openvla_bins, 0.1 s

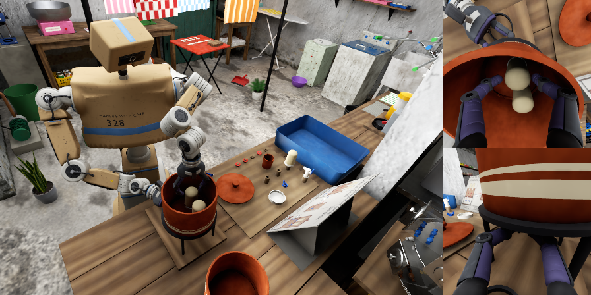R -138 238 939, 90 31 -30, -43 58 -69, 0, tips 0 -5 144, 0 9 146. L -109 156 853, -8 75 65, 94 -16 31, 51, tips 0 34 146, 0 -34 146. Base. Camera 907, 9 -75 -65

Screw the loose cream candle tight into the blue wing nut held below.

128 128 128 128 128 128 0 128 128 128 128 128 128 128 128 129 128 128 128 95 128 124 128 128 131 128 128 128 128
